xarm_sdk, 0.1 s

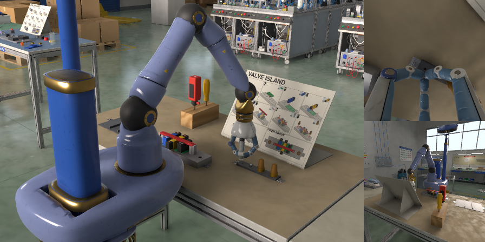R 456 -104 30, 1 -1 -100, -1 -100 1, 5, tips 0 -11 132, 9 5 132, -9 5 132. Base. Camera -710 -935 716, 67 65 -36, 70 -71 0
arm.set_servo_cartesian([456.3, -104.2, 30.4, 179.6, -0.3, -0.8])
arm.set_gripper_position(29)
arm.move_thumb(0.0, -10.7, 131.7)
arm.move_index(8.5, 4.7, 131.9)
arm.move_middle(-9.5, 5.5, 132.0)
base.move(0.0, 0.0, 0.0)

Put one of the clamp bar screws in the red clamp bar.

arm.set_servo_cartesian([443.2, -80.2, 55.2, 179.6, -0.3, 7.7])
arm.set_gripper_position(0)
arm.move_thumb(0.0, -8.3, 130.3)
arm.move_index(5.4, 3.3, 129.1)
arm.move_middle(-5.9, 3.0, 129.0)
base.move(-0.1, 0.0, 0.0)
